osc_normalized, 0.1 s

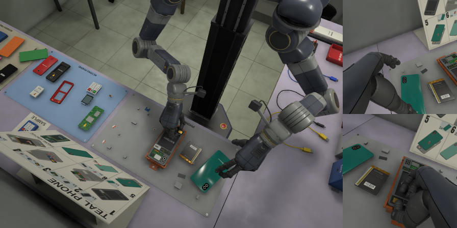R 407 35 39, 2 35 -94, 100 -3 1, 8, tips 17 30 106, 18 63 108, 7 43 74, -10 41 66, -21 39 59. L 454 230 165, 0 -41 -91, -100 1 0, 96, tips 15 12 123, 23 -106 124, 6 -106 125, -10 -40 66, -22 -39 60. Base. Camera 774 166 880, -44 -21 -87, -50 86 5

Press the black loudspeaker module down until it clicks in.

[0.024, 0.011, -0.013, -0.024, -0.017, 0.000, 0.84, 0.000, 0.000, 0.000, 0.000, 0.000, 0.000, 0.000, 0.000, 0.000, 0.000, 0.000, 0.000, 0.000, 0.000, 0.000, 0.000, 0.000, 0.000, 0.000, 0.000, 0.000, -1.00, 0.000, 0.000, 0.000, 0.000, 0.000, 0.000, 0.000, 0.000, 0.000, 0.000, 0.000, 0.000, 0.000, 0.000, 0.000, 0.000, 0.000, 0.000]
